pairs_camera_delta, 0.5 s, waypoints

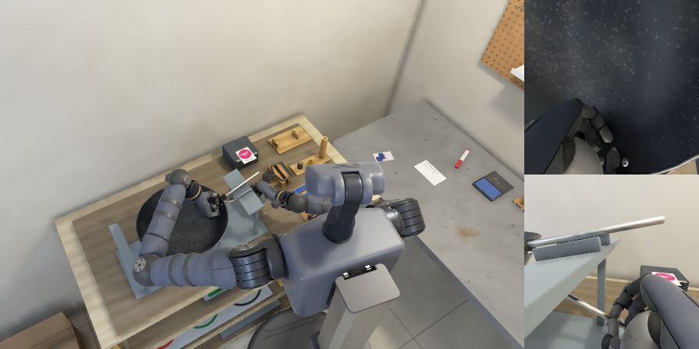R -58 95 1695, -73 43 54, -38 -90 21, 0, tips 17 42 105, 19 56 107, 7 45 63, -11 43 56, -22 42 51. L -156 110 1582, 70 -3 71, 14 -97 -18, 4, tips 18 -33 106, 18 -61 108, 6 -43 74, -10 -40 66, -22 -39 60. Base. Camera 1478, 2 -62 -78

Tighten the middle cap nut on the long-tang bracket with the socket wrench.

R: position x=+0 y=-4 z=+0 rotation rx=+13.4 ry=-1.9 rz=+13.3 thumb thumb_x=+4 thumb_y=+23 thumb_z=-16 index index_x=+9 index_y=-30 index_z=-31 ring ring_x=+1 ring_y=-1 ring_z=-1 little little_x=+0 little_y=+0 little_z=+0 | L: position x=+0 y=+0 z=-1 rotation rx=+0.1 ry=+0.0 rz=+0.0 grip=+1 thumb thumb_x=+0 thumb_y=+0 thumb_z=+0 index index_x=+0 index_y=+0 index_z=+0 middle middle_x=+0 middle_y=+0 middle_z=+0 ring ring_x=+0 ring_y=+0 ring_z=+0 little little_x=+0 little_y=-1 little_z=-1 | base forward=+0 left=+0 turn_left=+0.0
